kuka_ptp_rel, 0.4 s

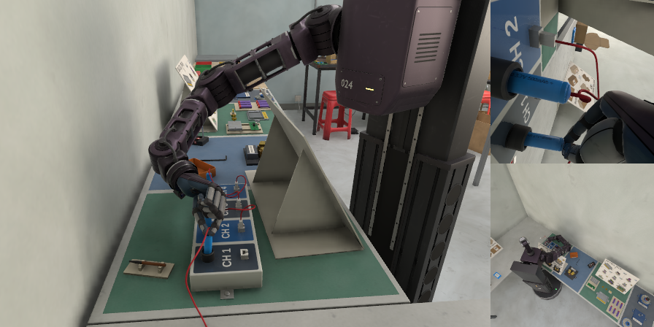R joints 58 34 -85 75 -29 53 15, 485 22 98, 42 77 -49, -81 56 18, 0, tips 10 38 102, 14 46 105, 6 37 56, -8 34 50, -18 33 45. Torso joints 690. Base. Camera 681 497 460, -46 -79 -41, -86 50 0

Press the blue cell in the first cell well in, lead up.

PTP_REL {A1 -0.59, A2 -0.62, A3 0.15, A4 -1.34, A5 0.01, A6 0.51, A7 -0.82}
SET_thumb({thumb_x -0.3, thumb_y -0.2, thumb_z 0.9})
SET_middle({middle_x 0.0, middle_y 0.1, middle_z 4.8})
SET_ring({ring_x 0.1, ring_y 0.1, ring_z 3.4})
SET_little({little_x -0.4, little_y -0.5, little_z 3.2})
